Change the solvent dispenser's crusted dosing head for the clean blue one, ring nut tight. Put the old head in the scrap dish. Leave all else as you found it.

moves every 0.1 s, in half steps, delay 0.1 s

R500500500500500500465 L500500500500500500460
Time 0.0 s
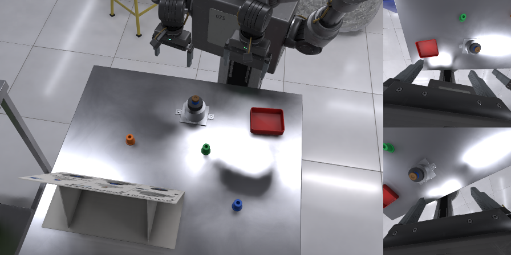C557 R491756485500600500409500541110e439687519 L548735456500600500409500541110e615663473

R504502495500512500500e507492503 L503508501500494500460
R509504489500528500500e517480508 L508520502500484500460
R520508480500554500500e533466510 L517538503500468500460
R530512469500578500500e549458509 L526556502500454500460
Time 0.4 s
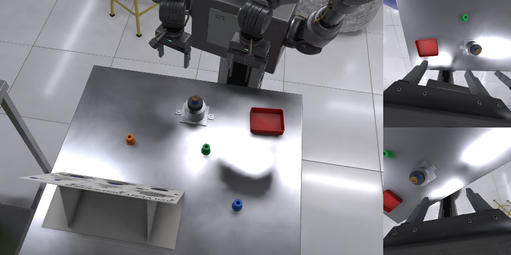C557 R493757483500600500418500558075e442684520 L549739457500600500405500530076e616664470

R535514462500596500500e552468492 L530572502500442500500
R537516459500604500500e545490470 L534582504500434500500
R538518456500608500500e535508455 L532580505500434500500
R538518456499610498500e534516449 L529574505501438502500
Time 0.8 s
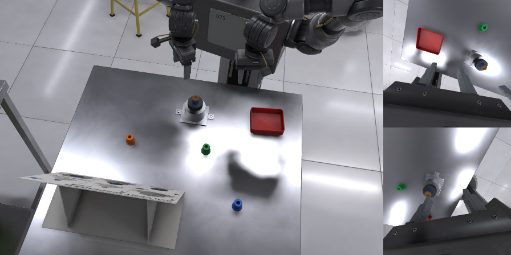C557 R501760475500600501476499597075e452680515 L556755457500600500401500487050e620670459

R537518459497610499500 L524562503501448502500
R539520460498608501500 L518546502500462500500
R537528459500592500500 L511526502500476500500
R536536460500566500500 L504510502
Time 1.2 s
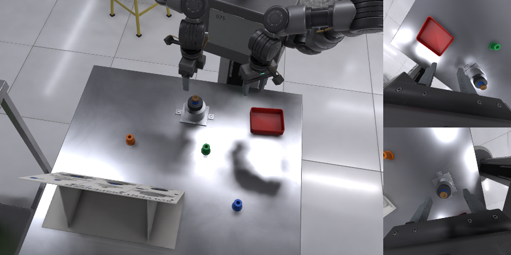C557 R508764466500600501547500588075e459685504 L560765458500600500409500459050e622674453

R527542468500536500500
R517544482
R507534493497504499500
hold
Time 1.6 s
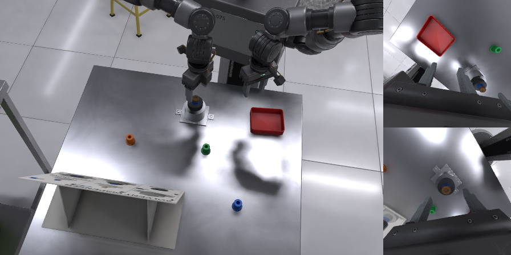C557 R512773461500600501561500579075e462690497 L560765458500600500409500458050e622675453

hold
hold
hold
R500512500
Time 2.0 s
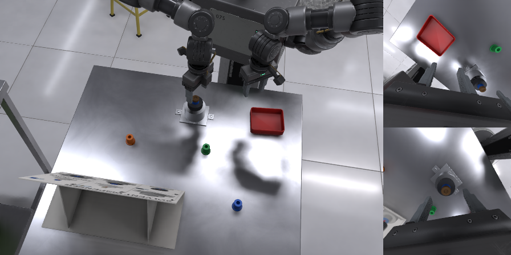C557 R512773461500600500561500579075e462690497 L560765458500600500409500458050e622675453

R497526499
R494540502
R495546503
R497546502
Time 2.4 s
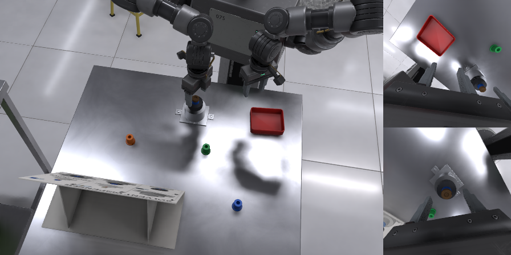C557 R511780462500600500561500579075e460695494 L559765458500600500409500458050e622675453

R498540501e498518487
R498534501
R499528503
R500518500
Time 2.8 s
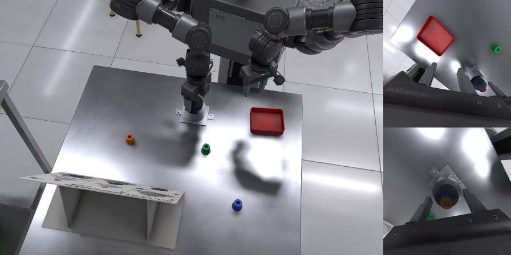C557 R511787462500600500561500579075e460698491 L560765458500600500409500458050e622675453

hold
R500500500
R501498502500500500466
hold
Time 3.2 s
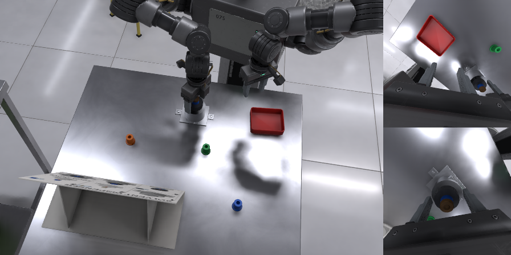C557 R511788462500600500561500579075e460699491 L560765458500600500409500458050e622675453

R500500500
hold
hold
hold
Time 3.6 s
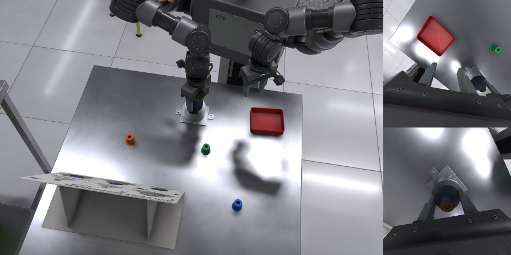C557 R511788462500600500561500579053e460699491 L559765458500600500409500458050e622675453

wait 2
R501500502502458499500
R501500502502414499500
R501500502502394499500
R501500502502394499500
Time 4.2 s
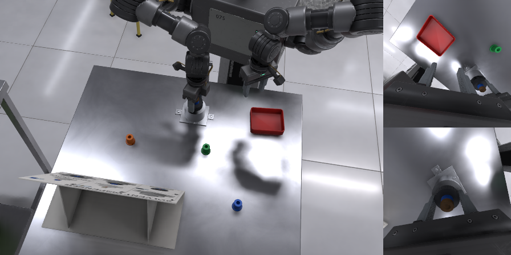C557 R511788461500600500527500596053e460698491 L559765458500600500409500458050e622675453

R501498502502394499500e508484509
R501498502502392499500
R501496502500392500500
R501494502501394502500
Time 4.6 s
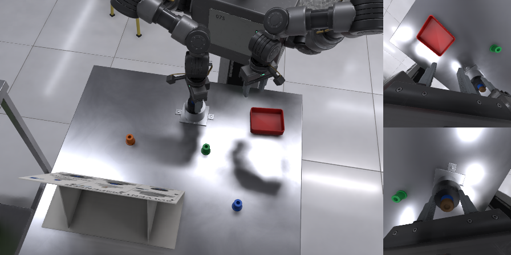C557 R511788461500600500454500589053e461695493 L559765458500600500409500458050e622675453

R501494502500394500500
R501492502500400500500
R501492502500434500500
hold
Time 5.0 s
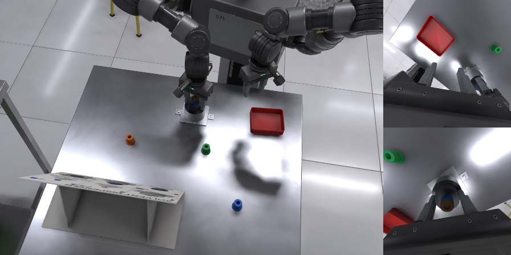C557 R511788461501600500410500544053e462694494 L559765458500600500409500458050e622675453

hold
R501494502500500500500
hold
R501498502
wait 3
R500500500
hold
